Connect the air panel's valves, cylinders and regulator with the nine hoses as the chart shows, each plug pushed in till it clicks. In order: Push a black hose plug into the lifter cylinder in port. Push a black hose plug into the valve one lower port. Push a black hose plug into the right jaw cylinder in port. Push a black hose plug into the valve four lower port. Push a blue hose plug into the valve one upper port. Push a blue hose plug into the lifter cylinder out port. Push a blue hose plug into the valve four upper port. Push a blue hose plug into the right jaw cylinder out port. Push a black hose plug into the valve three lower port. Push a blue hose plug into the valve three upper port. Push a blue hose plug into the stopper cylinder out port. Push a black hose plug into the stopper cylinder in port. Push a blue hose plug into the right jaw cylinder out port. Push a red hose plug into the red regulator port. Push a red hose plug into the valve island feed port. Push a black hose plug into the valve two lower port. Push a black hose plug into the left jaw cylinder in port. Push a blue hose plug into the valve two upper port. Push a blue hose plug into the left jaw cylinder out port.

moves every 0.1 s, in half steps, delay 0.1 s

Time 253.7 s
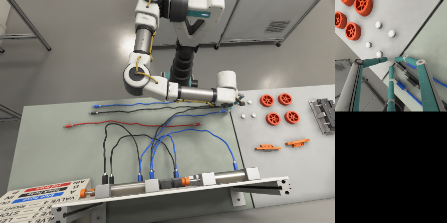C569 R604723350544590508412544484025t500481700i516509700m484510700e484651339

R499500520
R499500520
R500496516
R501486508i500501500
R500470502500500502500
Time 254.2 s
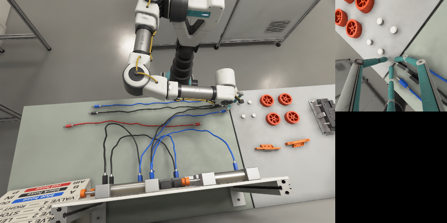C569 R604723353544590508412544484025t500481700i517509700m484510700e484651339

R493450495499500510500
R483436489497500520500
R472432488495500534500
R464438487492500539500
R465450489492498537500
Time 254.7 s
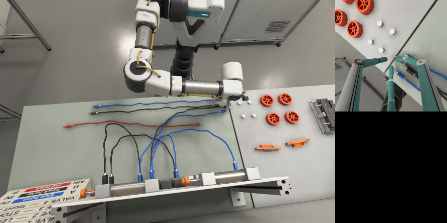C569 R599712351531595506406531483026t500481700i517510700m484510700e488639338

R473464492494500529500
R484480496497500520500
R492490499
hold
hold
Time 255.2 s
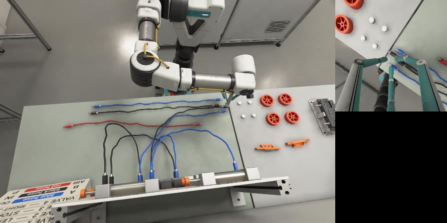C569 R594708349517598503403518482026t500481700i517510700m484510700e493632339

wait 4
R502500500
hold
hold
R512512502501498490500
R524524504503498480500
R534538503507498469500
R540548502508498463500
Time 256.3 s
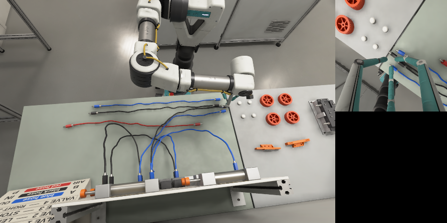C569 R596710350523597504405523482026t500481700i517510700m484510700e490637338

R540556504507498465500e458582500
R534562505504498470500
R524554504503498480500
R514544504
R505526505
